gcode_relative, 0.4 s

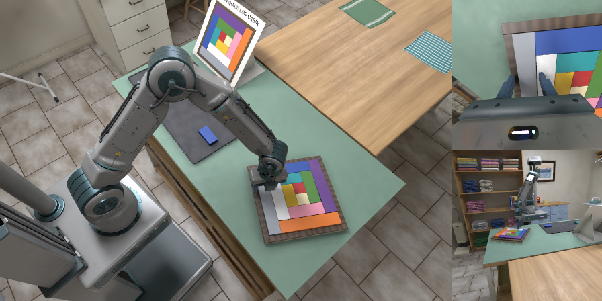R 453 -280 47, 0 -1 -100, 80 -60 1, 51. Base. Camera 64 -461 973, 38 35 -86, 69 -73 1

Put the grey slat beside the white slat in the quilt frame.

G91 G1 X0.2 Y0.0 Z10.9 A0.0 B0.0 C0.0 S41.1
